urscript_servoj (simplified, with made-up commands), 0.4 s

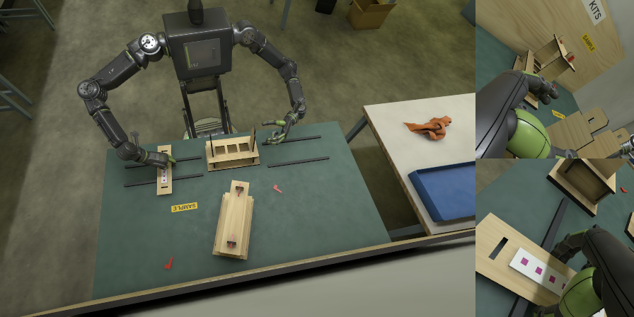R joints 61 65 -80 87 117 -58 -77, 440 -305 21, 0 0 -100, 13 99 0, 65, tips 15 6 124, 23 86 125, 7 87 125, -10 40 62, -21 40 56. L joints 15 50 -18 93 139 -45 3, 486 200 195, -10 -99 0, -99 10 0, 72, tips 15 -3 124, 24 -90 126, 6 -90 125, -10 -40 66, -22 -39 59. Torso joints 440. Base. Camera 987 -120 1050, -42 16 -89, 28 96 4
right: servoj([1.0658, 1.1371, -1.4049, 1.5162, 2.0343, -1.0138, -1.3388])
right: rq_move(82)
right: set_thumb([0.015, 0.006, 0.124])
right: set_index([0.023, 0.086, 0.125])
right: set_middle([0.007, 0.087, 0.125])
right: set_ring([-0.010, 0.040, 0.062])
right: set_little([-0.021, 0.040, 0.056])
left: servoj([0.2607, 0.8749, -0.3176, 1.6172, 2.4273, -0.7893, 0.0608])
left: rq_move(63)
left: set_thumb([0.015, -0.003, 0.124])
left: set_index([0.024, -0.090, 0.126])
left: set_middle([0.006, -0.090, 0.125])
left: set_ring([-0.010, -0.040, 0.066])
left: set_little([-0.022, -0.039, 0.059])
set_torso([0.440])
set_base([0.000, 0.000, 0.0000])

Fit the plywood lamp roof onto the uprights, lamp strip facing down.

right: servoj([1.0731, 1.1410, -1.4017, 1.5237, 2.0325, -1.0206, -1.3293])
right: rq_move(122)
right: set_thumb([0.016, 0.024, 0.123])
right: set_index([0.023, 0.075, 0.125])
right: set_middle([0.006, 0.077, 0.124])
right: set_ring([-0.010, 0.040, 0.058])
right: set_little([-0.021, 0.040, 0.052])
left: servoj([0.2918, 0.8564, -0.3206, 1.6022, 2.4293, -0.8071, 0.0639])
left: rq_move(22)
left: set_thumb([0.015, 0.005, 0.124])
left: set_index([0.024, -0.098, 0.126])
left: set_middle([0.006, -0.098, 0.125])
left: set_little([-0.021, -0.040, 0.059])
